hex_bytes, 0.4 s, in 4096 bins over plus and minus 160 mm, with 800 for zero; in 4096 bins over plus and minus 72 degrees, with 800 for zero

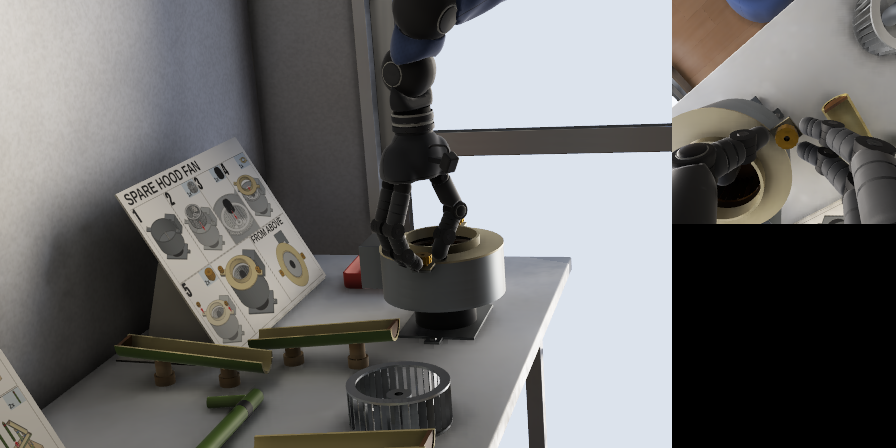R 86 463 1559, 1 100 1, -86 1 -52, 31, tips 0 -28 176, 15 26 178, -15 26 178. Base. Camera 1412, -2 26 97, 100 9 0

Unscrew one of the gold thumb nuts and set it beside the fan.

81D80678380C7FBB01E488008937D180078E7E680078E7E6800800800
